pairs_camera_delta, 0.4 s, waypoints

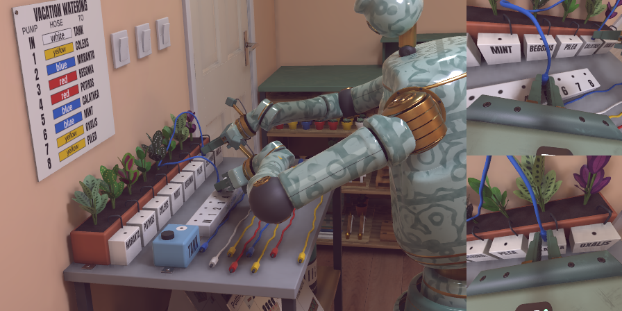R -78 -20 1980, -84 46 30, 18 -30 94, 12. L -30 77 1756, -63 32 71, 66 -27 70, 12. Base. Camera 632, -6 -96 -29

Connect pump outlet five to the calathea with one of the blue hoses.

R: position x=-1 y=+0 z=+0 rotation rx=+0.1 ry=-0.1 rz=+0.4 grip=+15 | L: position x=+0 y=+1 z=+0 grip=+15 | base forward=+0 left=+0 turn_left=+0.0
